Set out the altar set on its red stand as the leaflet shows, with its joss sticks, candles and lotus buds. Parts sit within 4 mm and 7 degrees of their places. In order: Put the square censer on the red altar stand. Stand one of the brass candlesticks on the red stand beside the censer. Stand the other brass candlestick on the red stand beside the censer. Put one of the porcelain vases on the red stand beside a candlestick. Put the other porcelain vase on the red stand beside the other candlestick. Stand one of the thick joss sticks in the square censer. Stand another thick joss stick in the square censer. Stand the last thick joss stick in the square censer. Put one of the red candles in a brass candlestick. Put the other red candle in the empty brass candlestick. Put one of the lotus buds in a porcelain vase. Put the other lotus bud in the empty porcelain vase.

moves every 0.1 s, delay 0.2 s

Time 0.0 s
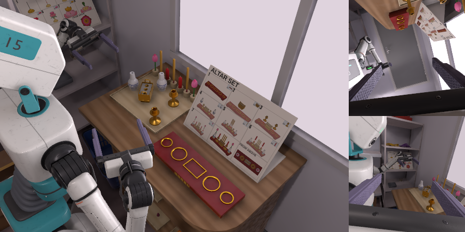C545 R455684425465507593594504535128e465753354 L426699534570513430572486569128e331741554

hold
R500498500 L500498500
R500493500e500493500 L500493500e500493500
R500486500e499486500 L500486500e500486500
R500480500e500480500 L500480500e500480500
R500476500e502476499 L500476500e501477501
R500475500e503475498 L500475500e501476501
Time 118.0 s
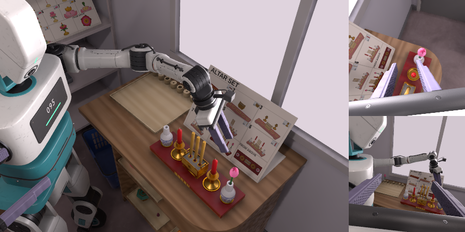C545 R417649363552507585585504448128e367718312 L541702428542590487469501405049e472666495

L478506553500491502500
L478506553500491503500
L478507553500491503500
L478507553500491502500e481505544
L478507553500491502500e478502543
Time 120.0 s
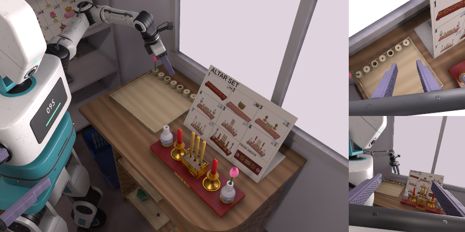C545 R417649362552507585585504448128e367718311 L492716541535593512534499406049e402664568

L478509552500491501500
L479510551500491501500
L478511551501491501500
L479511550501490501500
L480512547500490501500
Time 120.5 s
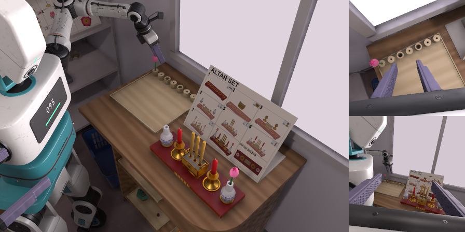C545 R417649362552507585585504448128e367718312 L479722572530594518551499414049e385659567

L482514542500491501500
L485515533500491501500
L490515524500492501500
L495509513
hold
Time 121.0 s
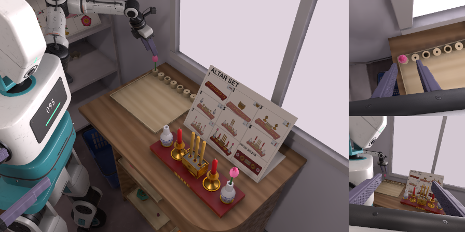C545 R417649362552507585585504448128e367717312 L471729590526594521564500423049e379657566

hold
L500500499
L501502500
L503510502e503504501
L505518503e507506502
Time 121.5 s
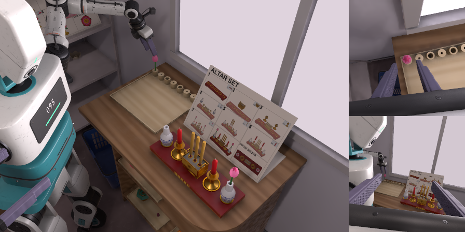C545 R417649362552507585585504448128e367717312 L471730591526594521564500423049e379657566

L507523504
L507524506
L506523505
L505518505500500500486
L503513503
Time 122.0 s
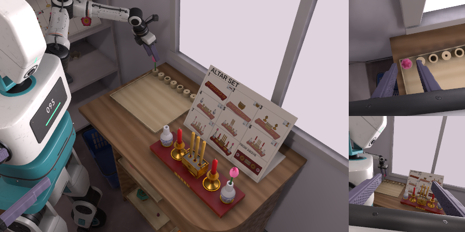C545 R417649362552507585585504448128e367717312 L474742593525594521564500423049e385660567

L502508502
hold
L500501500
L500500500500500500490
L500500500
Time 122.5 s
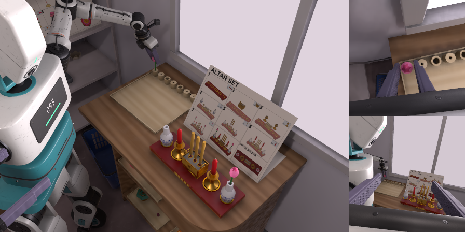C545 R417649362552507585585504448128e367717312 L475745594525594521564500423035e387660567

hold
hold
L500488500
L500475500
L500465500
L500459497500501500500
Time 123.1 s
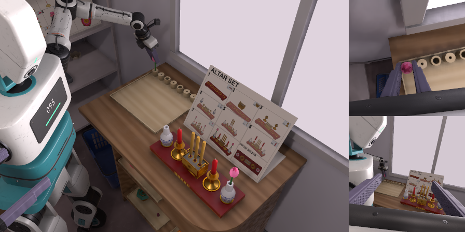C545 R417649363552507585585504448128e367717312 L475742594526594521564500423026e386660567

L502459486500503500500e494500499
L505463472500506500500e498503500
L506471461500508500500
L507479453500508500500
L507486450500508501500
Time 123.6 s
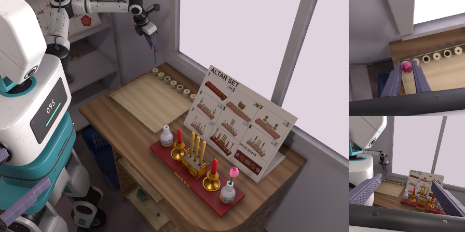C545 R417649362552507585585504448128e367717312 L476721586527594520559500419026e383659567

L508490449500508501500
L508492448500508500500
L507492448500507500500
L507493448499507500500
L508494448499508500500
